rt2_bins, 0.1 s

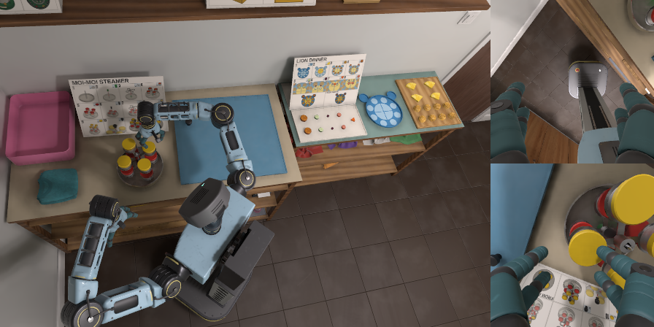R 536 -220 193, 0 0 -100, 35 94 0, 58, tips 18 -37 131, 19 37 131, -19 37 131, -19 -37 131. L 328 180 348, 0 0 -100, 0 -100 0, 112, tips 19 66 131, 19 -66 131, -19 -66 131, -19 66 131. Base. Camera -90 299 1607, 14 -43 -89, -83 -55 14

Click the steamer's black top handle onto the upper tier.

0 127 108 121 128 128 115 121 128 128 128 128 128 128 128 128 128 128 128 128 128 128 128 128 128 128 0 128 128 128 128 128 128 128 128 128 128 128 128 128 128 128
